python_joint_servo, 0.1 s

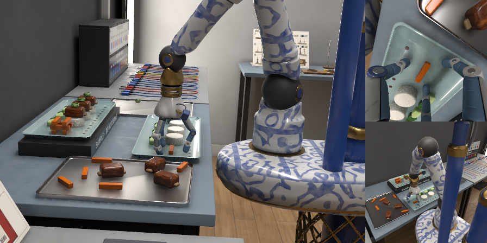R joints -54 17 -54 135 24 37 -18, 366 28 25, -1 1 -100, 100 -2 -1, 75, tips 0 -46 146, 39 22 146, -39 23 146. Torso joints 500. Base. Camera 305 1345 450, 2 -97 -26, -100 -3 5
arm.servo_j([-0.948, 0.300, -0.951, 2.364, 0.427, 0.653, -0.307])
arm.gripper.move(0.075)
arm.move_thumb(0.000, -0.046, 0.146)
arm.move_index(0.039, 0.022, 0.146)
arm.move_middle(-0.039, 0.023, 0.146)
torso.move(0.500)
base.move(0.000, 0.000, 0.000)

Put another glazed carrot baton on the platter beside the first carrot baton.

arm.servo_j([-0.951, 0.297, -0.954, 2.363, 0.423, 0.656, -0.303])
arm.gripper.move(0.076)
arm.move_middle(-0.040, 0.023, 0.146)
